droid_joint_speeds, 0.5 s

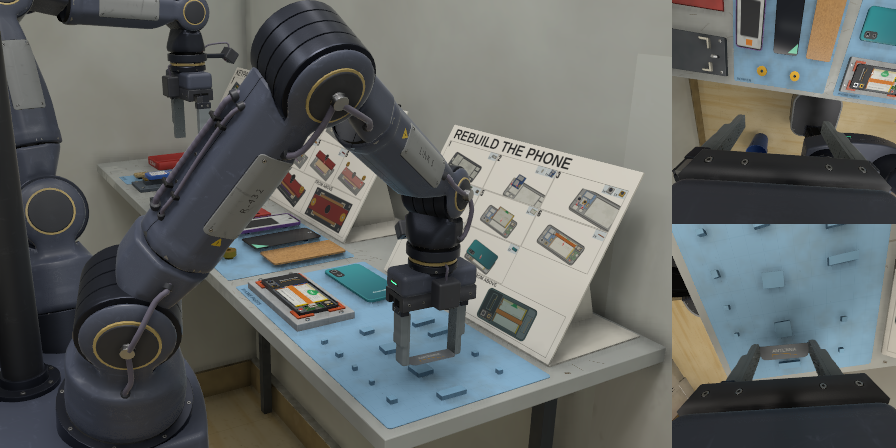R joints 20 27 22 105 -37 56 -59, 443 -254 44, 0 0 -100, 99 -14 0, 70. L joints -5 -3 -11 96 -21 85 -5, 355 345 241, 0 0 -100, 0 -100 0, 110. Torso joints 508. Base. Camera -147 -949 515, 51 80 -31, 85 -53 0

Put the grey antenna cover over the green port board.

[-0.57, 0.17, 0.07, 0.03, -0.04, 0.07, 0.61, 0.42, 0.00, 0.00, 0.00, 0.00, 0.00, 0.00, 0.00, 0.00, 0.000, 0.000, 0.000, 0.000]
